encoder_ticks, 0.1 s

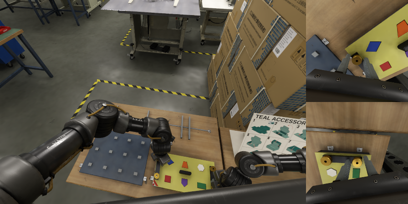R joints 28 58 -94 124 -47 -56 44, 175 -318 43, 0 0 -100, -100 0 0, 40. L joints 62 -14 -117 76 -65 -22 -63, 338 -65 44, 0 0 -100, -90 -43 0, 40. Torso joints 935. Base. Head -6 52. Camera 125 -8 816, 62 -6 -78, -10 -100 0
2364,2706,982,3459,1508,1416,2548,40,2748,1894,721,2916,1314,1792,1326,40,935,0,0,2048,1983,2634

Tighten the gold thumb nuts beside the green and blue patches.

2368,2707,982,3466,1497,1415,2559,40,2752,1895,725,2923,1308,1792,1333,40,935,0,0,2048,1984,2634
